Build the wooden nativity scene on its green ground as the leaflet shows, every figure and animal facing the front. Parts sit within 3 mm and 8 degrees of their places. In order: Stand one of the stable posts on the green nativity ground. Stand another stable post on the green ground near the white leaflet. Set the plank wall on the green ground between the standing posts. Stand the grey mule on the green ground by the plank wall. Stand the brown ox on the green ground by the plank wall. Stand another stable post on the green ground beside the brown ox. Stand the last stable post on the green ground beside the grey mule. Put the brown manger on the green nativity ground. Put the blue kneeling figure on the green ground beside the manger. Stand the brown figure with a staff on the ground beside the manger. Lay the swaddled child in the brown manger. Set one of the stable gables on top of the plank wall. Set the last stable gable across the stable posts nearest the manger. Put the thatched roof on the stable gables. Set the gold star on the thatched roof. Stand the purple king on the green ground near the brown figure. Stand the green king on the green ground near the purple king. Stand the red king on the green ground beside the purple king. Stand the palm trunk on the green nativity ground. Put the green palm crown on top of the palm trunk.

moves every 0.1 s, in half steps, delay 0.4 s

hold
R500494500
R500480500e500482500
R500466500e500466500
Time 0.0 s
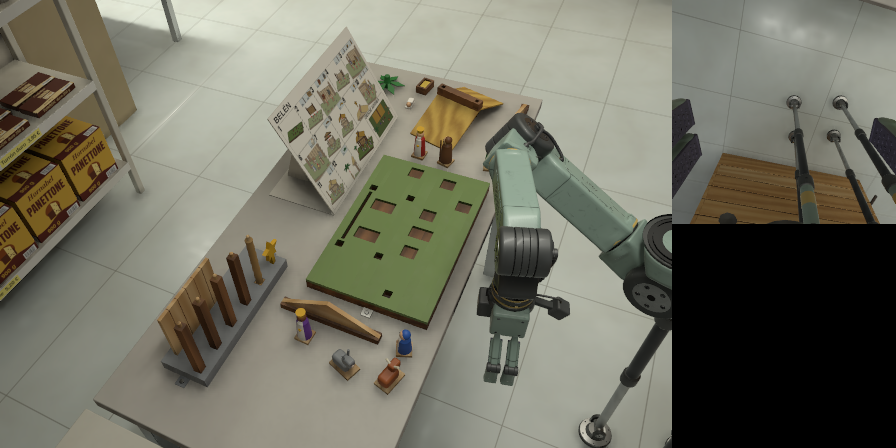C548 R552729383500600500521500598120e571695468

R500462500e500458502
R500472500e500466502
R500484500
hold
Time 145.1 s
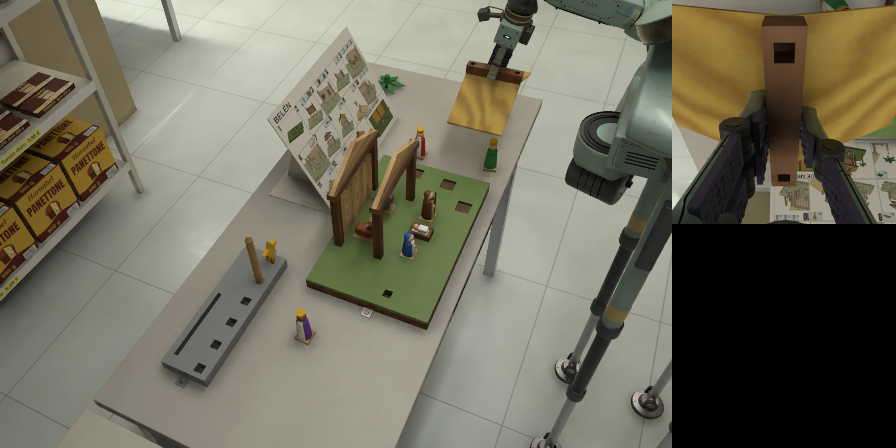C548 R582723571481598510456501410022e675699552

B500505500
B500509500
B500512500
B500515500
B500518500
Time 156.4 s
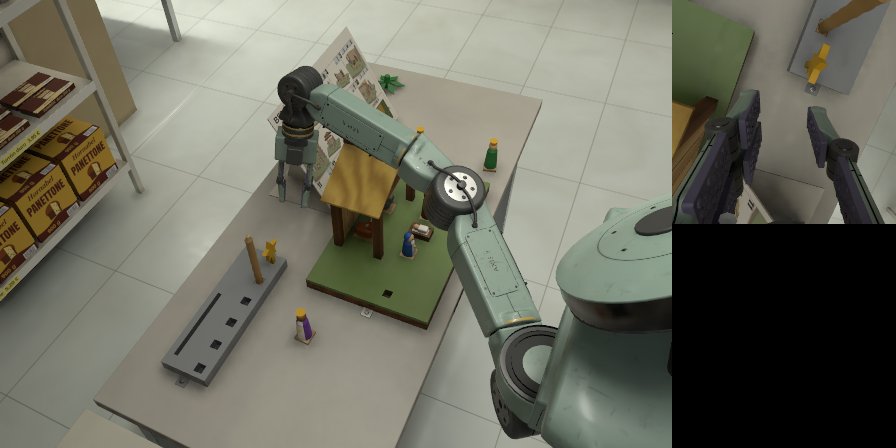C548 R461735483484596479401486508036e539703443

R470530493490522494500
R456548492486534491500
R448558492484542489500
R452550490486536489500
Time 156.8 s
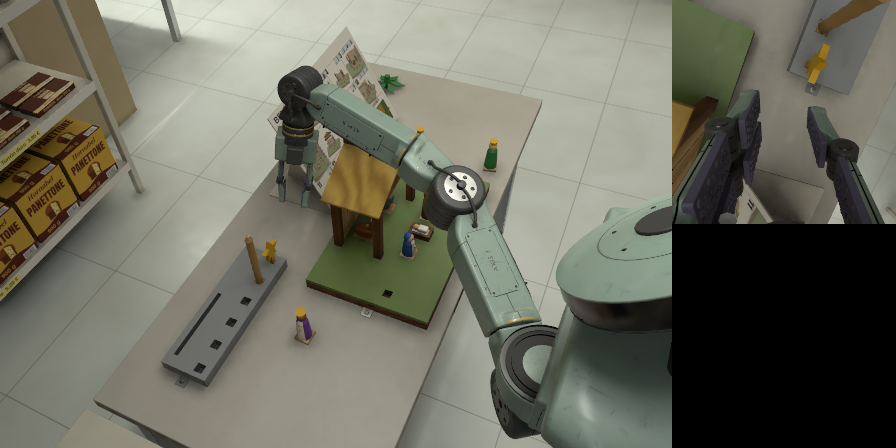C548 R461735483484596479401486509036e539703444

R464538491488528490500
R482520497494516494500
hold
R500500500
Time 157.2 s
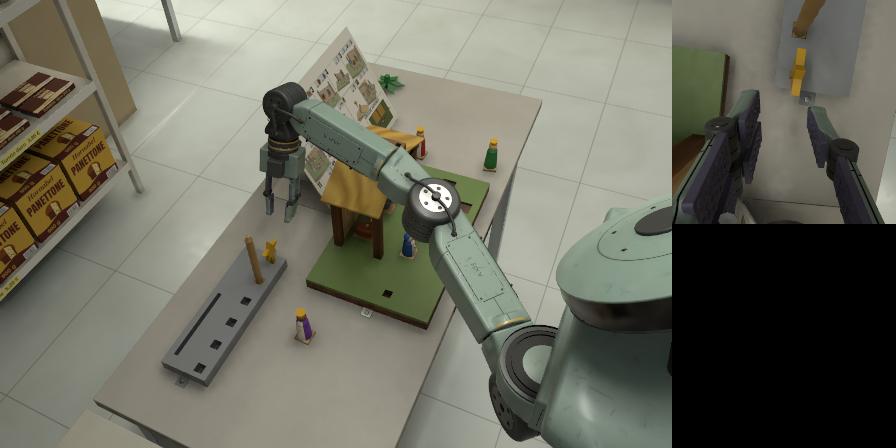C548 R451745481485595472406495535036e529708442

hold
R498502498
R496520490
R491540480
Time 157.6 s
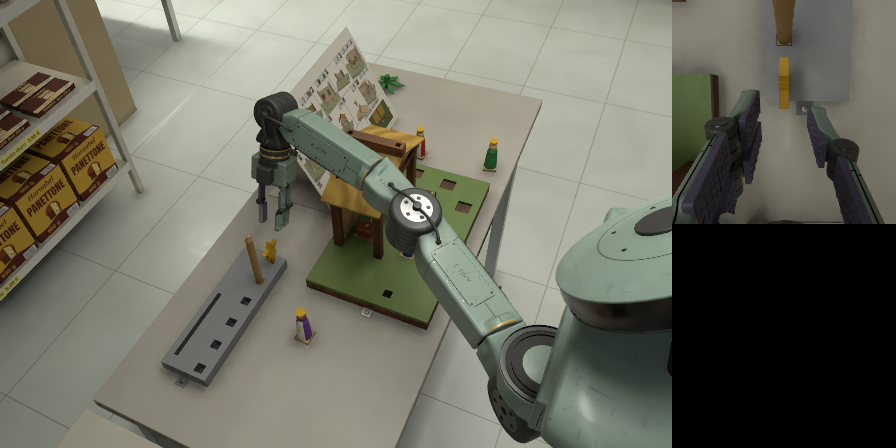C548 R448749481485594469410500544036e520711438

R489550474
R487550474
R491544480
R493534486
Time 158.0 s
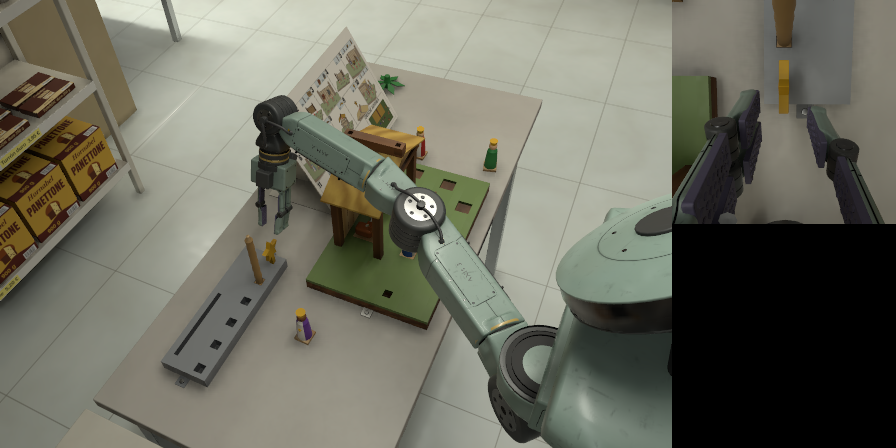C548 R447752479486594470410500544036e522712440

R496528492
R498524494
R500514498
hold
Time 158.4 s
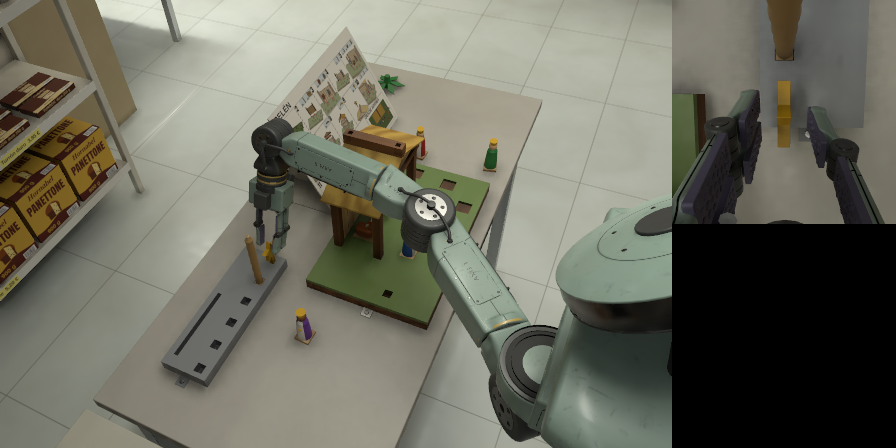C548 R445762474486594469410500544036e528717443

hold
R500500500500500500464
hold
hold
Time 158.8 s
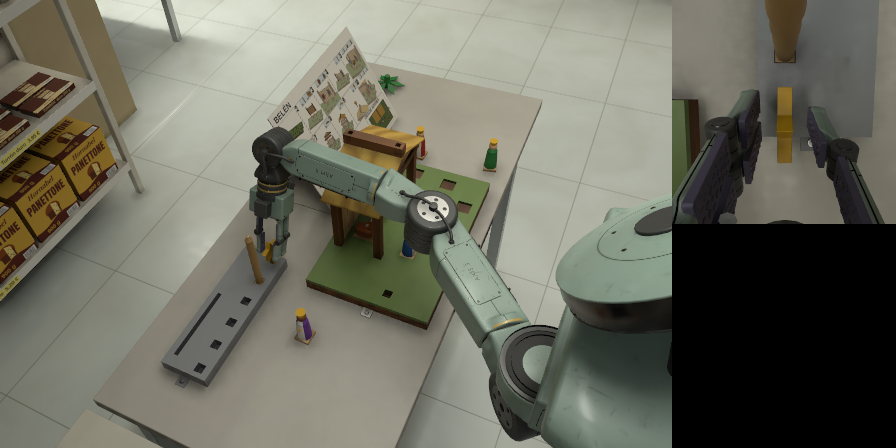C548 R444766473485594469410500544036e529719444

hold
hold
hold
hold
hold
